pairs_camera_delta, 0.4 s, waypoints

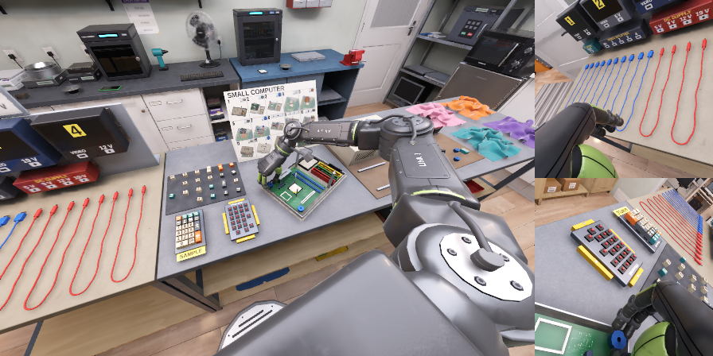R 10 23 696, 0 67 74, -88 35 -32, 17, tips 13 28 124, 24 61 125, 6 59 126, -10 42 56, -22 42 51. L -568 243 252, 0 67 74, 89 34 -31, 96, tips 15 12 123, 21 -106 124, 4 -106 125, -13 -107 122, -28 -104 102. Base. Head -28 48. Camera 570, 0 -67 -74

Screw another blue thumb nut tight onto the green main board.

R: position x=+0 y=+1 z=-1 rotation rx=-0.1 ry=-16.6 rz=-18.4 grip=+11 thumb thumb_x=+1 thumb_y=-3 thumb_z=+0 index index_x=+0 index_y=+7 index_z=+0 middle middle_x=+0 middle_y=+10 middle_z=+0 ring ring_x=+0 ring_y=-1 ring_z=+8 little little_x=+1 little_y=-2 little_z=+7 | L: position x=-1 y=+0 z=+1 | base forward=+0 left=+0 turn_left=+0.0
